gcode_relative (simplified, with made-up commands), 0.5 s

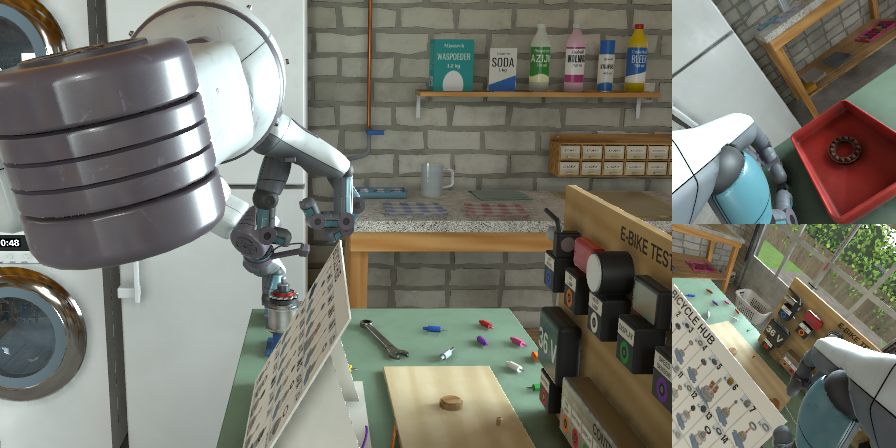R 541 -101 350, 0 -1 -100, 98 20 0, 25, tips 24 26 133, 25 90 135, 9 54 93. L 580 651 4, 0 0 -100, -21 -98 0, 2, tips 24 -40 134, 27 -71 136, 9 -54 87. Base. Camera 389 -1052 584, 19 96 -21, 98 -19 1

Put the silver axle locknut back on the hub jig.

T1 G91 G1 X0.0 Y0.0 Z0.0 A0.0 B0.0 C0.0 S25.3
T2 G91 G1 X0.0 Y-2.2 Z54.1 A-0.2 B0.1 C3.0 S0.0
T2 M100 (thumb) 0.0 -3.2 -1.6
T2 M100 (index) 0.4 2.2 -1.8
T2 M100 (middle) 0.0 0.1 -4.5
